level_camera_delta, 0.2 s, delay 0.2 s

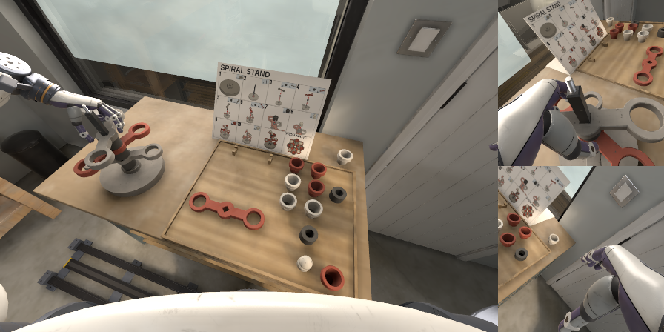R 450 243 179, 0 100 0, 0 0 100, 96, tips 15 -12 123, 21 106 124, 4 106 125, -13 107 122, -28 104 102. L -441 395 437, 23 92 -33, -83 1 -56, 67, tips 15 -5 124, 24 -88 125, 6 -88 125, -10 -40 65, -22 -40 58. Base. Head 0 52. Camera 592, 0 79 62, 100 0 0

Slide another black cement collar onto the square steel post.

R500500500 L500450500500500500501t500500500i500500500m500500500r500500500l500501501 B500500500
